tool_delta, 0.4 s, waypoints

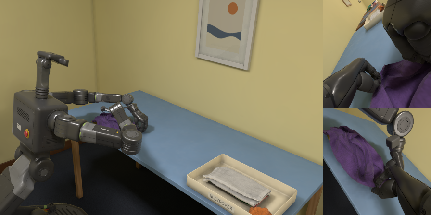R -204 881 1652, -4 100 3, 39 -2 92, 0, tips 16 36 126, 21 51 126, 9 52 127, -13 47 122, -28 48 109. L -103 925 1746, 4 100 -4, -86 6 51, 0, tips 13 -39 123, 21 -49 125, 5 -50 126, -12 -47 122, -27 -49 109. Base. Camera 1721, 1 40 92, 100 -3 0

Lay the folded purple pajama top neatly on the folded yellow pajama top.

R501502499500500500500t503537482i499481491m496486493r500500500l500501500 L497506484497499500500t506473487i498518492m500511495r500499500l500500500 B500500500
